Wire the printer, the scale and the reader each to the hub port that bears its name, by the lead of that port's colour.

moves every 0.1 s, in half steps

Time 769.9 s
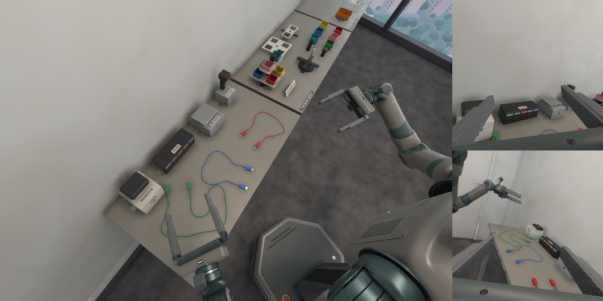C561 R613666386412510454453481586128e723698361 L477658292462507592585463538128e543714184

R501498498 L501498498
R501496498 L501496498
R501486498e499488502 L501486498e499488502
R501472498e499474502 L500472497e500474500
R500456497e500458500 L500456497e500458500
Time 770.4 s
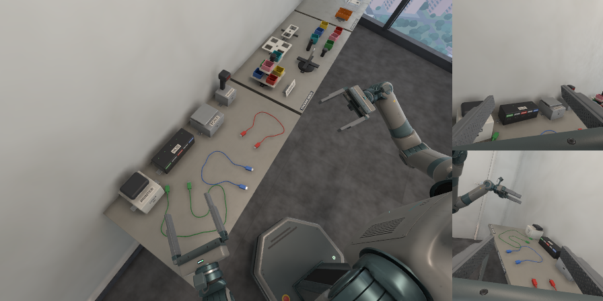C561 R613664386412510454453481586128e723696361 L477656292462507592585463538128e542712184

R500444497e499448502 L500444497e496448502
R500432497e499440504 L501432498e490442502
R501430498e499438504 L501432498e490440502
R501436498e500440503 L501436498e494440501
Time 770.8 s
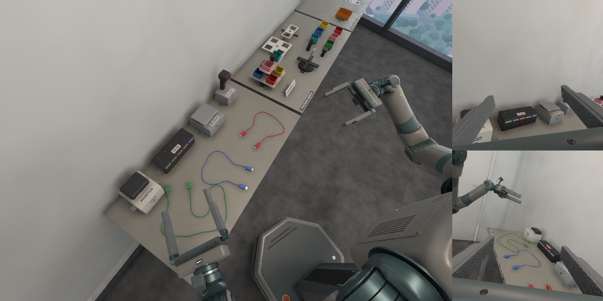C561 R613654386412510454453481586128e723687362 L477647292462507592585463538128e541703185

R501440498e500444500 L501440498e499444502
R503442497e500444500 L503442497e500444500
R503442497e500444500 L503442497e499444502
R501442498e499446502 L501442498e500444500
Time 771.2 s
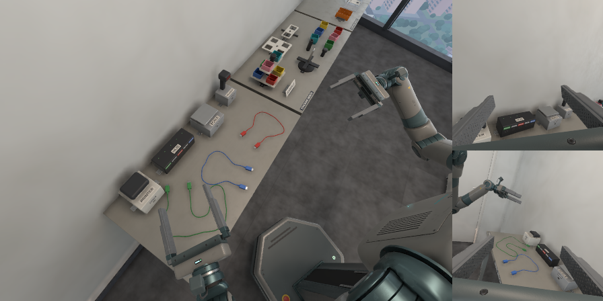C561 R613644386412510454453481586128e723678362 L477637292462507592585463538128e541694185

R501444498e497444500 L500442497e500444500
R500442497e499444502 L500442497e499444502
R500444497e500446500 L500444497e502446501
R500444497e500446500 L501446498e502446501
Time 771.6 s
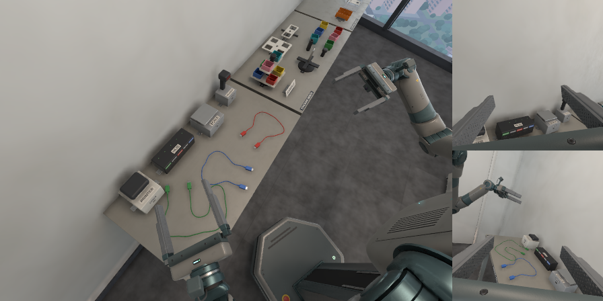C561 R613635386412510454453481586128e723668362 L477628292462507592585463538128e541684185

R501444498e498446499 L501444498e502446501
R501444498e498444499 L501444498e502444501
R501448498e500446497 L501448498e506446499
R501458498e499452494 L501458498e511450499
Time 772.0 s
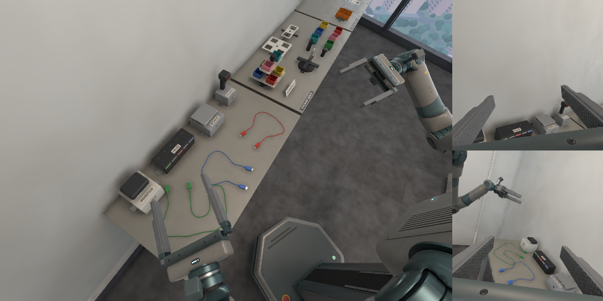C561 R613626386412510454453481586128e723659362 L477619292462507592585463538128e541675185

R501472498e498468496 L503472497e511466499
hold
hold
hold
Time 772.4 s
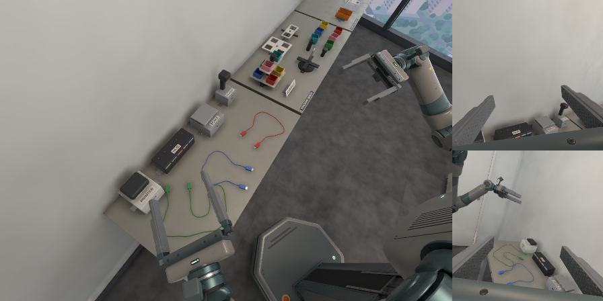C561 R613623386412510454453481586128e723655361 L478616292462507592585463538128e543671184

hold
B503502504
B511507515
B522515531
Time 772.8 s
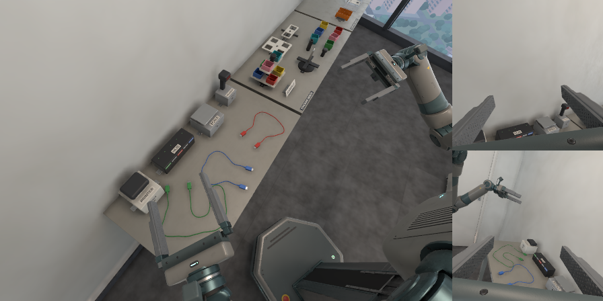C561 R610623386412510453452480585128e719655364 L476615289460507591584464540128e542671184

R490500499 B532523546
B540530558
L487506500 B546534566
B549536570
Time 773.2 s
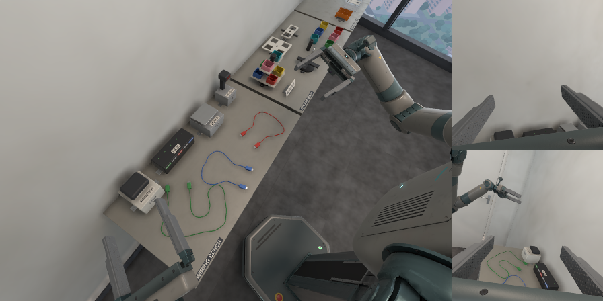C561 R568623387421510439439481577128e681655382 L452616270446507584577463553128e536671176

B548536569
B544533565
B537528556
B529521544
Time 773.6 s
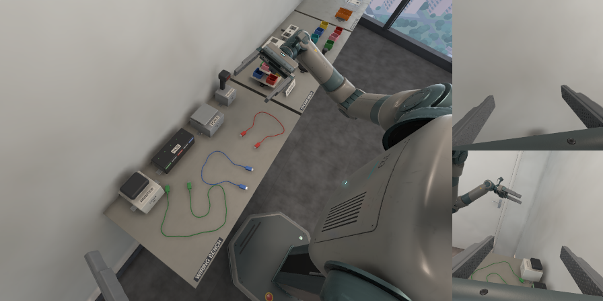C561 R520623379434510425425481563128e633655396 L429616242431507572565463566128e530671166

B519514528
B508506512
hold
hold
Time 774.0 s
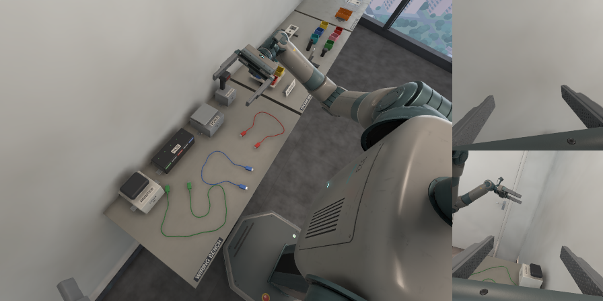C561 R508623375438511422422481559128e620655398 L424616233428507569562463569128e529671162

hold
hold
hold
hold
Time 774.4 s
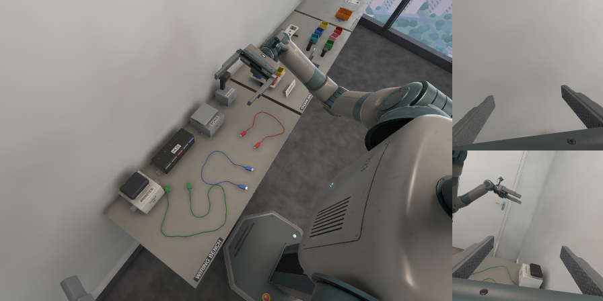C561 R509623376438510422422481560128e620655398 L425616234427507568562463569128e528671163

hold
hold
hold
hold
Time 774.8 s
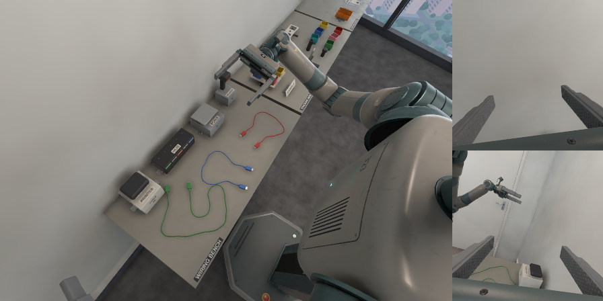C561 R510623376438510422422481560128e620655398 L425616234427507568562463569128e528671163

hold
hold
L503498500
L508494506504504501500
